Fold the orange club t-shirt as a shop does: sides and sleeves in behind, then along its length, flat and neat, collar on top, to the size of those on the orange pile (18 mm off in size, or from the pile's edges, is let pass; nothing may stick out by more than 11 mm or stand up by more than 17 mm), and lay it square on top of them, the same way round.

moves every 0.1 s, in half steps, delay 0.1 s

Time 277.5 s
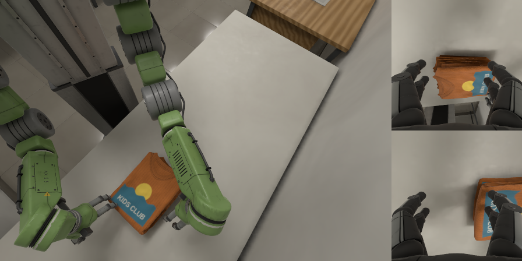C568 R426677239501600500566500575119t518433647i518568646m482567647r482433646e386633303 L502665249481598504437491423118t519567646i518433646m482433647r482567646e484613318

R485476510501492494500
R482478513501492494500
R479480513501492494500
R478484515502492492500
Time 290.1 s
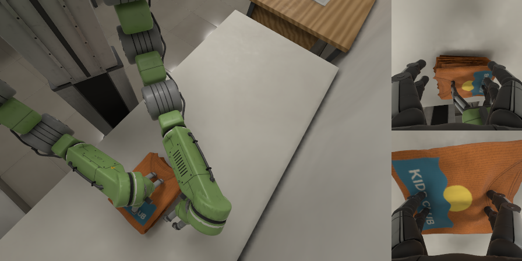C568 R466683259500600501564500577117t519432646i518565648m482565647r482432647e401634298 L502665249481598504437491423118t519567646i518433646m482433647r482567646e484613318

R483468497i500501499m500501499
R477466496i500502499
R471466495r500501500
R464470494501498498500m500501500
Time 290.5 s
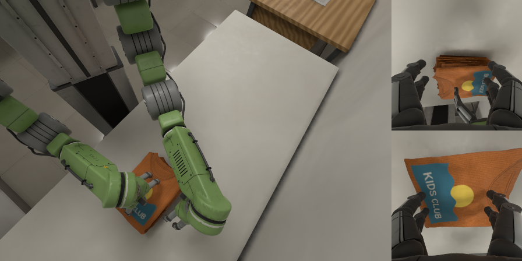C568 R462676258500600500564500577117t519433646i518566647m482566646r482433647e399633299 L502665249481598504437491423118t519567646i518433646m482433647r482567646e484613318

R458474493500494496500i500501500
R452476491500492496500
R448480491500492496500
R446482490501494494500
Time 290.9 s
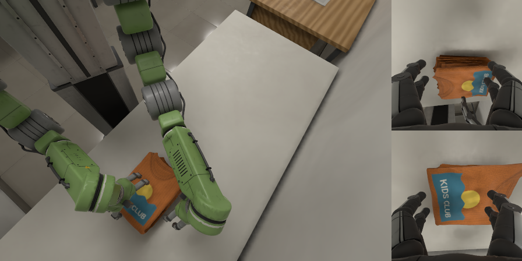C568 R452671256504600501560497580118t519433646i518567647m482567646r482433647e392632301 L502665249481598504437491423118t519567646i518433646m482433647r482567646e484613318

R443486491501494494500
R439488491501494494500
R439490491500492496500
R436492492498492495500
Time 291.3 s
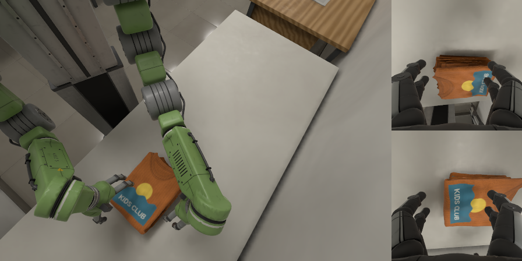C568 R440668253509600502556493582118t519433646i518567647m482567646r482433647e385632306 L502665249481598504437491423118t519567646i518433646m482433647r482567646e484613318

R433496492498492495500
R433498492501494494500
R434500495501494494500
R436502496500494496500
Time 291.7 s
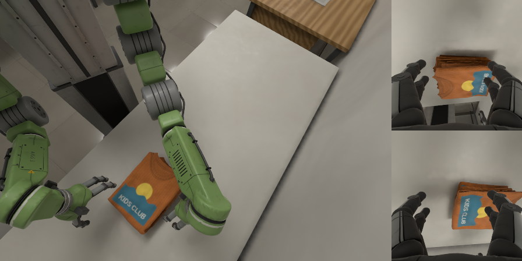C568 R426667252514599503551490585118t519433646i518567647m482567646r482433647e380632312 L502665249481598504437491423118t519567646i518433646m482433647r482567646e484613318

R437504497500492496500
R445504499500492496500
R454504500500494496500
R467504502500494496500
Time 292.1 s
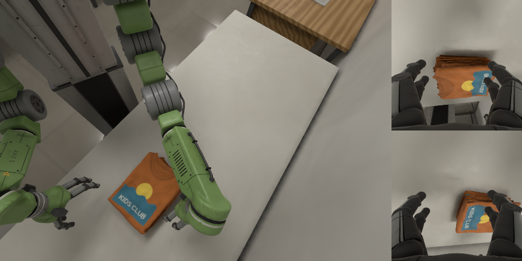C568 R414668251518598504546488588118t519433646i518567647m482567646r482433647e378631318 L502665249481598504437491423118t519567646i518433646m482433647r482567646e484613318

R476502502501492494500
R485502503500494496500
hold
hold
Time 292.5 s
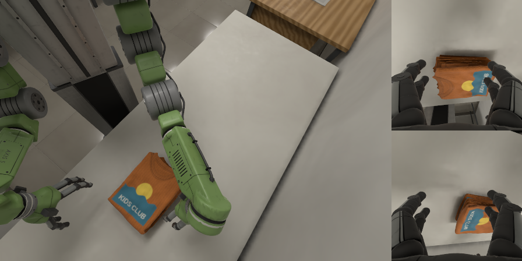C568 R411669251521598505542486589118t519433646i518567647m482567646r482433647e378630319 L502665249481598504437491423118t519567646i518433646m482433647r482567646e484613318

R509500496499502502500 L494500503497500496500
R518500489500506504500 L484502505497498494500
R526502482499508506500 L474504506494498490500
R533504477500510509500 L469508506492500486500
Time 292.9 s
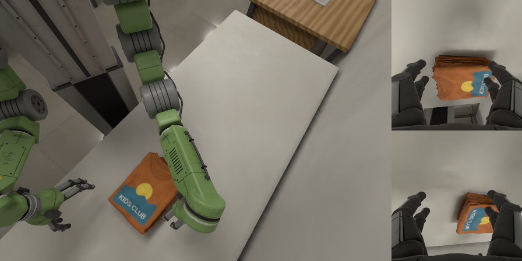C568 R414669249519598504546488588118t519433646i518567647m482567646r482433647e379631316 L499665250485599501437492423118t519567646i518433646m482433647r482567646e481615320

R538506478499512511500 L465512506491500483500
R537508479499512511500 L467514507491500483500
R534508480498512508500 L468516507491500483500
R531508481498512508500 L471518507491500483500
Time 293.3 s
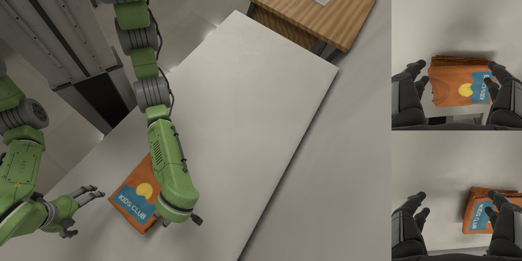C568 R422671244511599502554492584118t519433646i518567647m482567646r482433647e382632308 L493669250498600495436495423118t519567646i518433646m482433647r482567646e475620327

R527510485499512511500 L473520508493498484500
R525512489499512511500 L476520507493498484500
R522514489498512508500 L481522505491500483500
R517514491498510508500 L485522506491500483500
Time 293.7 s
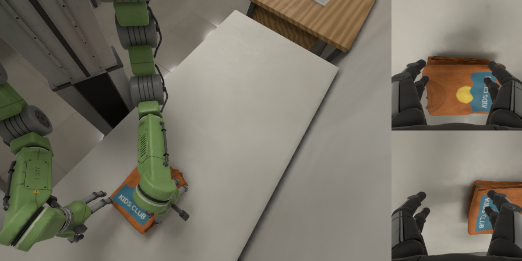C568 R427674240504600501562497579118t519433646i518567647m482567646r482433647e386633303 L488673251510599489436498423118t519567646i518433646m482433647r482567646e471625333

R511512492498508508500 L490516506493500487500
R506510497499506506500 L494510503496500491500
R503508499499504502500 L496508503
R502506501 L499510502
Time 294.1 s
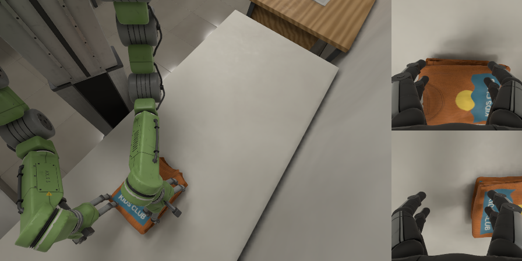C568 R429677239500600500566500575118t519433646i518567647m482567646r482433647e387633301 L487676251517597486436500423118t519567646i518433646m482433647r482567646e469627336

R499508502 L501512503
R499512502 L501514503
R499514502 L499516502
R497514501 L499516502
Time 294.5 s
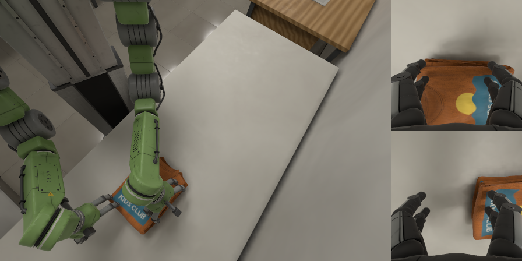C568 R429679239500600500566500575118t519433646i518567647m482567646r482433647e387634301 L487679251517598486436500423118t519567646i518433646m482433647r482567646e469628337

R497514501 L501516503
R499514502 L502516501
R499514502 L500512500
R500514500 L500508500
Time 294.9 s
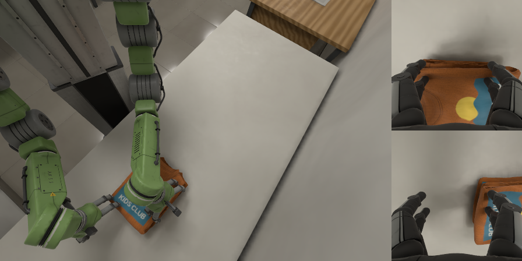C568 R429683239500600500566500575118t519433646i518567647m482567646r482433647e387635302 L487683251517598486436500423118t519567646i518433646m482433647r482567646e469628337

R499512502 L500504500
R499508502 L502502501
L504498500
L505498498
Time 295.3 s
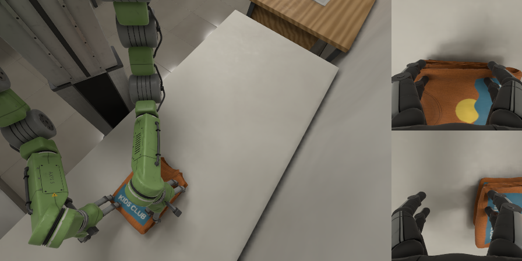C568 R429684238500600500566500575118t519433646i518567647m482567646r482433647e386635302 L488683251517598486436500423118t519567646i518433646m482433647r482567646e469629337

L505498496
L505500496
Rm500500501 L506500497
L505500498m500501499
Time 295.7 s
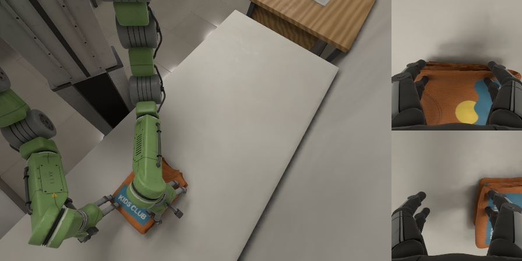C568 R429684238500600500566500575118t519433646i518567647m482567646r482433647e386635302 L489683250517598486436500423118t519567646i518433646m482433647r482567646e469628335

L504498497
L503498499
hold
Lm500500501
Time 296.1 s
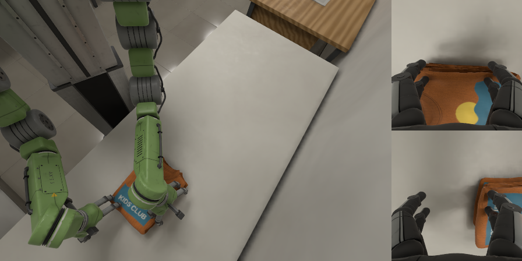C568 R429684238500600500566500575118t519433646i518567647m482567647r482433647e386635302 L489683250517598486436500423119t519567646i518433646m482433646r482567646e470628335

hold
Rm500500499 Lm500500501
Ri500500499
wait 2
R499494502 L502500501
R499488502i500500501 L503500499
R498480503 L504500497r500500501
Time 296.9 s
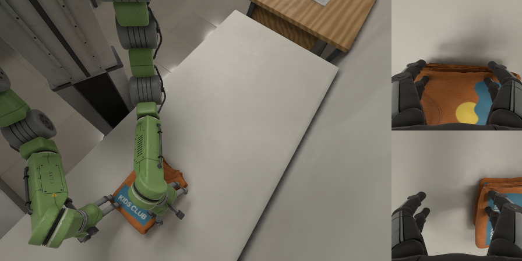C568 R428684239500600500566500575118t519433646i518567646m482567646r482433647e386635302 L490683249517598486436500423119t519567646i518433646m482433647r482567646e470628335

R496474503 L504500497
R494470503
R493468505
R489470508501498498500 L501496503
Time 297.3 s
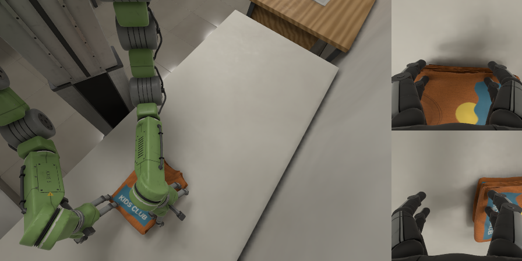C568 R427678239500600500566500575118t519433646i518567647m482567646r482433647e386634302 L490684249517598486436500423119t519567646i518433646m482433647r482567647e470628334

R486472508502494497500 L501492503
R484474512501492494500 L499488502r500500499
R482478511499492493500 L499484502
R479482513501492494500 L499480502
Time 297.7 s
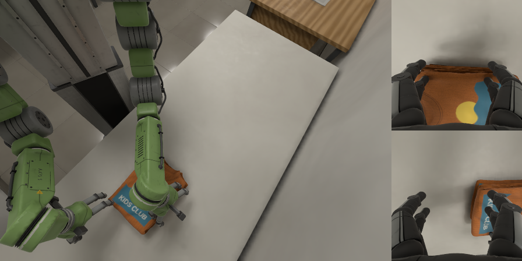C568 R425673241504600500562497578118t519433646i518567647m482567646r482433647e384632304 L490682249517598486436500423119t519567646i518433646m482433647r482567647e470628334

R478484515502490492500 L501478503
R478486515502490492500 L501478503
R477488517501492494500 L500478500
R475492520501492494500 L500478500
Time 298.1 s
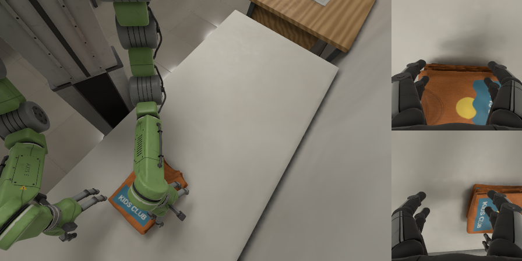C568 R420670243509600502557493582118t519433646i518567647m482567646r482433647e382631309 L490678249517598486436500423119t519567646i518433646m482433647r482567646e470626334

R475494520500490491500 L502478501
R477496521502490492500 L502476501
R476496523501492494500 L499474502
R478498522501492494500 L501476503
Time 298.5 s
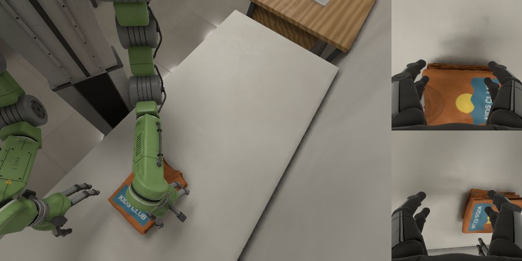C568 R415668247515599504551489586118t519433646i518567647m482567646r482433647e379631314 L491673249517598486436500423119t519567646i518433646m482433647r482567646e470625333

R482500520501492494500 L502478501
R485502515502490492500 L502482501
R490500510499492493500 L500486500
R493500508500496496500
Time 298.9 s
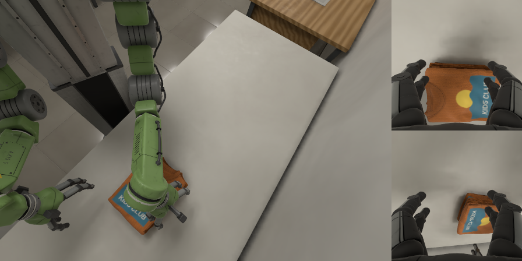C568 R412669251520598506544486589118t519433646i518567647m482567646r482433647e379631318 L491669248517598486436500423119t519567646i518433646m482433647r482567646e470624332

hold
hold
L501498503
hold
L504496509500498500500
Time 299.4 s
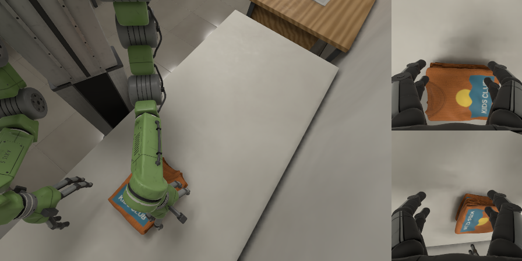C568 R411669251521598506543485589118t519433646i518567647m482567646r482433647e378630319 L491668248517598486436500423119t519567646i518433646m482433647r482567646e470624332

L509492517499496502500
L516488525500494504500
L521484532500492504500
L527484545502490505500
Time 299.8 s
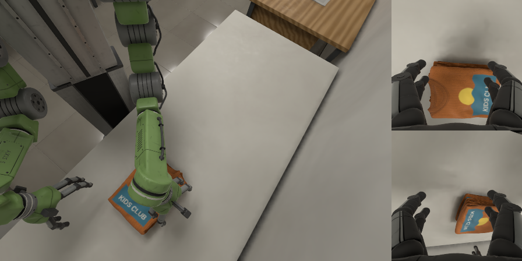C568 R411669251521598506543485589118t519433646i518567647m482567646r482433647e378630319 L494666253515598486440498420119t519567646i518433646m482433647r482567646e471624335

L531484554502490508500
L535484561502490508500
L536486563502488508500
L534488567503488506500
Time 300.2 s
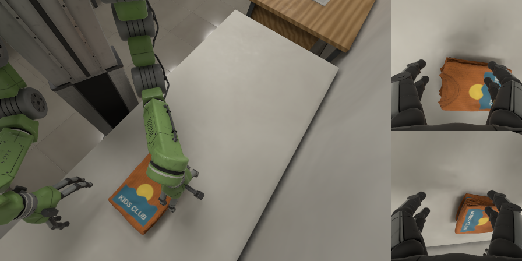C568 R411669251521598506543485589118t519433646i518567647m482567646r482433647e379630319 L501663265510599488446495416119t519567646i518433646m482433647r482567646e472623343

L532488566503488506500
L533490569502488508500
L533492569502488508500
L532494570503488506500
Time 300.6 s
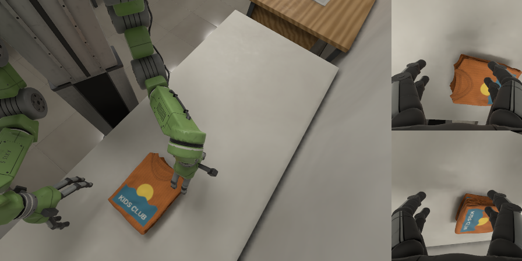C568 R411669251521598506543485589118t519433646i518567647m482567646r482433647e379630319 L508661279505599490454493411119t519567646i518433646m482433647r482567646e471622351

L531494568503490506500
L531496568503490506500
L529498567502488508500
L528498564502488508500e492500514
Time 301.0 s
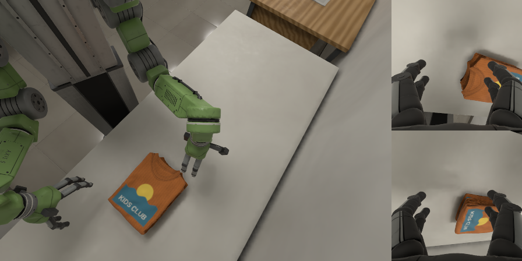C568 R411669251521598506543485589118t519433646i518567647m482567646r482433647e379630319 L514660294501600491462492408119t519567646i518433646m482433647r482567646e468621357

L527498563503488506500e494502510
L523498554503490506500e494498506
L519498543502492505500e498496503
L513500530503494504500e499498502
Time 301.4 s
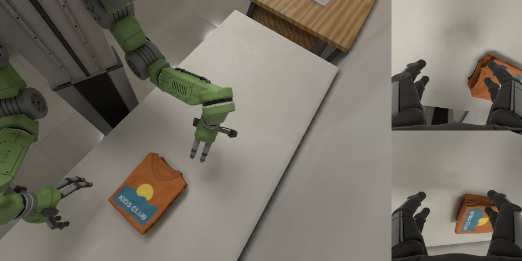C568 R411669251521598506543485589118t519433646i518567647m482567646r482433647e379631319 L519660305496600492469491405119t519567646i518433646m482433647r482567646e467621359

L507500520503496502500
L503500511502498501500
hold
hold
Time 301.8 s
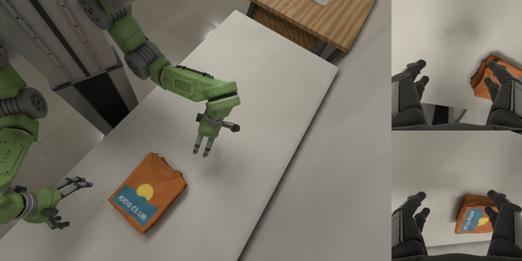C568 R411669251521598506543485589118t519433646i518567647m482567646r482433647e379631319 L521660308495600493471492405119t519567646i518433646m482433647r482567646e467621359

hold
R497494498
R490488494497500501500
R481482489
R476478486497500501500
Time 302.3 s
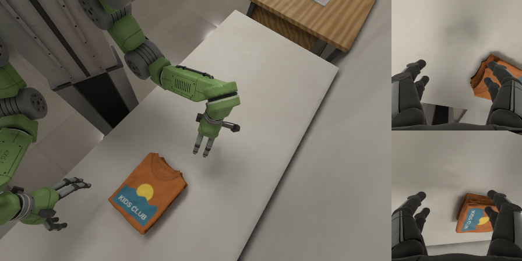C568 R409666250521598505543486589118t519433646i518567647m482567646r482433647e379630318 L521660308495600493471492405119t519567646i518433646m482433647r482567646e467621359

R473476483496500500500e505480491
R472476480
R472478477497500501500
R472480477496500503500
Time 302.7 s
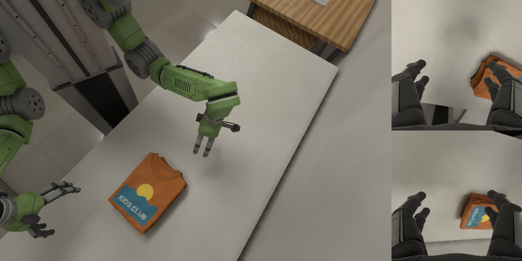C568 R404662245521598503543488589118t519433646i518567647m482567646r482433647e380626316 L521660307495600493471492405119t519567646i518433646m482433647r482567646e467620359

R471480474495500502500
R469482473495500502500
R467482473
R469484473497500501500
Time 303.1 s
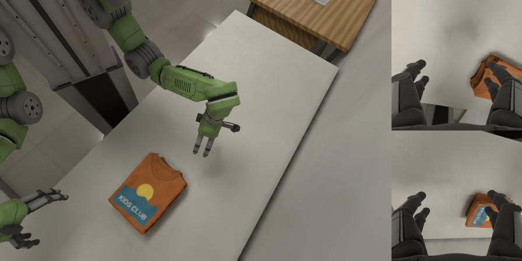C568 R397658240520598500543491590118t519433646i518567647m482567646r482433647e381623312 L521660307495600493471492405119t519567646i518433646m482433647r482567646e467620359

R476488477496500500500
R482492483
hold
hold
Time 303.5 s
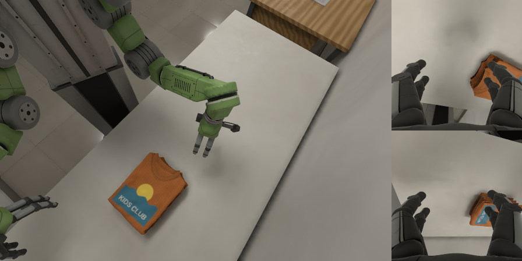C568 R393656236521598498543493590118t519433646i518567647m482567646r482433647e381622309 L520660307495600493471492405119t519567646i518433646m482433647r482567646e467620359

hold
hold
hold
hold
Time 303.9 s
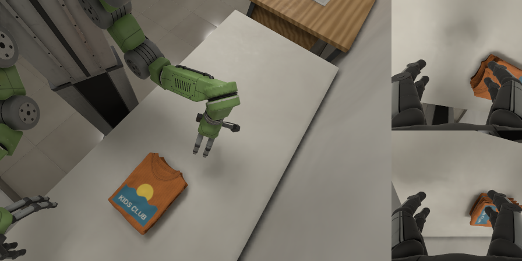C568 R394656236520598498543493590118t519433646i518567647m482567646r482433647e381622309 L521660307495600493471492405119t519567646i518433646m482433647r482567646e467620359

hold
hold
hold
hold
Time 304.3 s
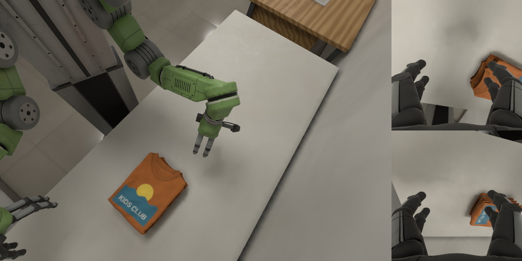C568 R394656236520598498543493590118t519433646i518567647m482567646r482433647e381622309 L521660307495600493471492405119t519567646i518433646m482433647r482567646e467620359

hold
hold
hold
hold
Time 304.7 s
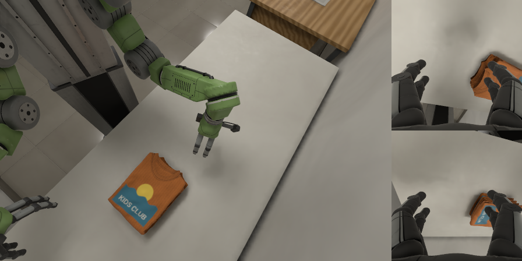C568 R394656236520598498543493590118t519433646i518567647m482567646r482433647e381622309 L521660307495600493471492405119t519567646i518433646m482433647r482567646e467620359

done
